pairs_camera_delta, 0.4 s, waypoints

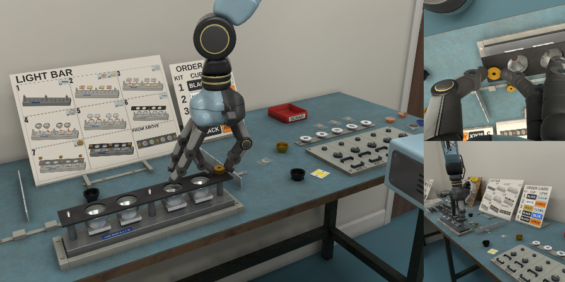R 15 51 908, 3 92 39, -97 12 -20, 20, tips 0 -24 175, 30 103 173, 0 20 177, -30 98 176. Base. Camera 1308, -4 -92 -39

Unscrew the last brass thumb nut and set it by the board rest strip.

position x=+1 y=-1 z=-1 rotation rx=-2.0 ry=-43.2 rz=-18.4 grip=-15 thumb thumb_x=+0 thumb_y=+11 thumb_z=-4 index index_x=+0 index_y=+6 index_z=-4 middle middle_x=+0 middle_y=-20 middle_z=-8 ring ring_x=+0 ring_y=+0 ring_z=+0 | base forward=+0 left=+0 turn_left=+0.0
